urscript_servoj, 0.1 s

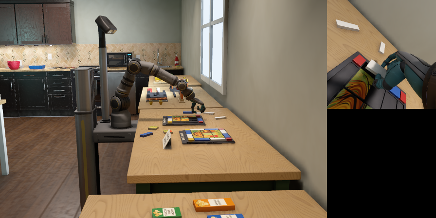R joints 38 20 32 103 -7 24 -1, 557 -46 43, 0 7 -100, 100 -5 0, 12, tips 14 22 91, 15 56 92, 5 37 53. Torso joints 453. Base. Camera 259 -2117 476, 4 98 -19, 100 -4 -1
servoj([0.6555, 0.3443, 0.5637, 1.7906, -0.1159, 0.4218, -0.0128])
rq_move(215)
set_thumb([0.014, 0.022, 0.091])
set_index([0.015, 0.056, 0.092])
set_middle([0.005, 0.037, 0.053])
set_torso([0.453])
set_base([0.000, 0.000, 0.0000])

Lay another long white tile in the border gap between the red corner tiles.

servoj([0.6119, 0.3620, 0.5381, 1.7900, -0.1471, 0.3975, 0.0274])
rq_move(255)
set_thumb([0.014, 0.026, 0.089])
set_index([0.015, 0.052, 0.090])
set_middle([0.005, 0.038, 0.053])
